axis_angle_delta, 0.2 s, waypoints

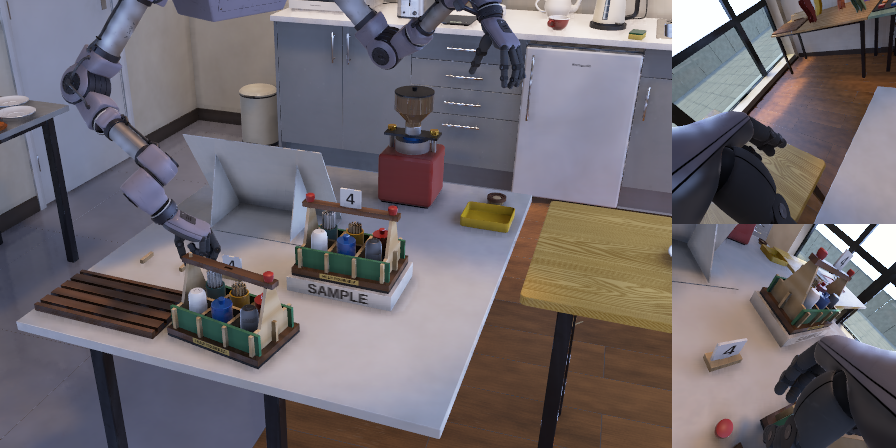R 246 -346 110, 1 0 -100, 60 80 0, 32, tips 15 23 125, 23 70 126, 5 70 125, -11 40 66, -27 38 59. L 573 328 477, -9 -16 -98, -98 16 7, 96, tips 15 12 123, 26 -105 124, 5 -106 125, -16 -106 122, -40 -102 103. Base. Camera 1568 -1213 966, -63 64 -44, 71 70 -1

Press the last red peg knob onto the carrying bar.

right position: -2.0 0.1 -4.2; rotation: -0.29 0.93 0.23 0.1; thumb: 0.0 0.0 -0.1; index: 0.0 0.0 0.0; middle: 0.0 0.0 0.0; ring: 0.0 0.1 -0.1; little: 0.0 0.0 -0.1
left position: 0.0 0.0 0.0
base: 0.0 0.0 0.0
